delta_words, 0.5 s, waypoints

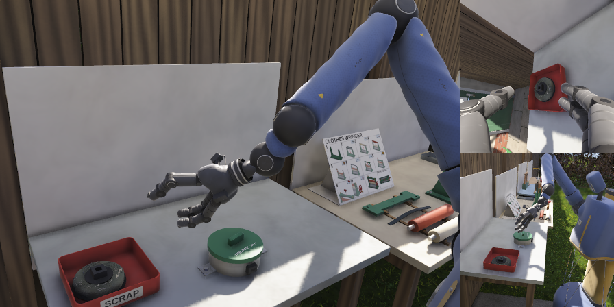R -116 434 788, -82 56 12, 56 73 39, 88, tips 0 -56 177, 15 54 178, -15 54 178. Base. Camera 652, 2 35 94, 100 -6 0

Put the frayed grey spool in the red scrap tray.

done
